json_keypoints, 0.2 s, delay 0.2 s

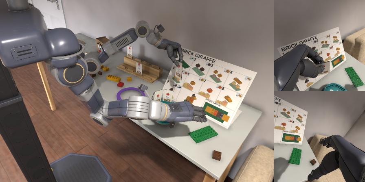R 399 -470 198, 49 -4 -87, 77 -45 45, 96, tips 15 -12 123, 21 106 124, 4 106 125, -13 107 122, -28 104 102. L 601 -234 275, 1 -57 -82, -99 13 -11, 0, tips 15 -39 124, 24 -51 125, 6 -52 125, -10 -43 56, -22 -41 51. Camera -80 -779 710, 50 64 -58, 79 -61 1
{"right": {"points": [340.2, -465.3, 302.6, 354.2, -444.1, 171.8, 443.5, -496.2, 224.4], "thumb": [15.0, -12.1, 123.1], "index": [21.1, 105.7, 124.2], "middle": [4.0, 106.3, 125.3], "ring": [-12.5, 106.7, 121.6], "little": [-28.1, 104.4, 102.2]}, "left": {"points": [598.9, -165.4, 373.9, 590.7, -232.7, 274.4, 610.5, -235.3, 276.5], "thumb": [15.0, -39.4, 123.7], "index": [23.7, -51.3, 125.4], "middle": [5.7, -52.3, 124.7], "ring": [-10.1, -42.6, 55.8], "little": [-21.9, -41.3, 50.7]}}

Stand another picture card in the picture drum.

{"right": {"points": [340.2, -465.2, 302.6, 354.2, -444.1, 171.8, 443.5, -496.1, 224.3]}, "left": {"points": [584.0, -199.9, 295.2, 572.7, -267.6, 196.2, 592.4, -271.1, 198.4], "thumb": [17.0, -54.8, 117.7], "index": [21.3, -42.4, 121.6], "middle": [5.4, -46.3, 121.6], "ring": [-10.3, -42.8, 55.7], "little": [-21.2, -40.5, 51.4]}}
